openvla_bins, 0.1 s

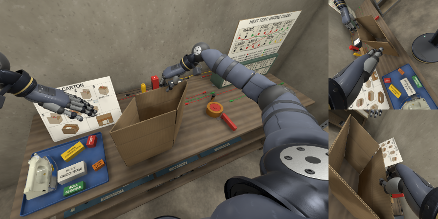R 23 -97 706, -9 66 74, -99 -9 -4, 0, tips 24 55 117, 19 73 124, 5 46 123, -12 54 122, -28 87 110. L -341 42 478, -27 74 62, -85 13 -52, 29, tips 55 -104 75, 26 -144 96, 4 -153 102, -18 -145 97, -40 -123 85. Base. Head -28 48. Camera 781, 0 -67 -74

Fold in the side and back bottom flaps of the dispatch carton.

122 129 128 128 128 128 0 128 128 128 128 128 128 128 128 128 128 128 128 128 128 128 128 128 128 128 128 128 77 128 128 128 128 128 128 128 128 128 128 128 128 128 128 128 128 128 128 128 128
